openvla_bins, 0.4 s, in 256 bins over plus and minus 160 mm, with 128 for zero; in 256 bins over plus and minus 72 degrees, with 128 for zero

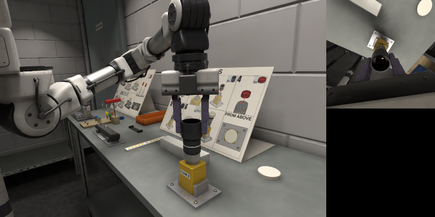R 61 40 419, 6 97 22, 97 0 -25, 43. Base. Camera 289, -6 -97 -22

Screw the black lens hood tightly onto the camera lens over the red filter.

128 128 128 133 217 149 80 128 128 128
